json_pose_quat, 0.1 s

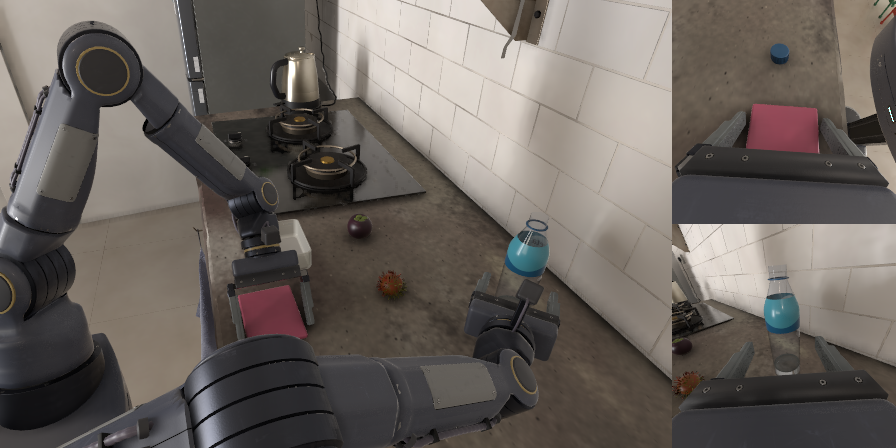R 781 -15 122, 69 71 -14, 71 -70 0, 88. L 423 123 16, 1 -67 -74, -100 -1 0, 109. Camera 348 -425 586, 26 79 -55, 95 -30 2
{"right": {"position": [0.781, -0.015, 0.122], "rotation": [0.254, -0.696, -0.293, -0.605], "gripper": 0.088}, "left": {"position": [0.423, 0.123, 0.016], "rotation": [0.253, 0.664, -0.656, 0.256], "gripper": 0.109}}

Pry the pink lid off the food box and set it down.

{"right": {"position": [0.781, -0.014, 0.122]}, "left": {"position": [0.420, 0.122, 0.013], "rotation": [0.251, 0.662, -0.659, 0.254], "gripper": 0.110}}
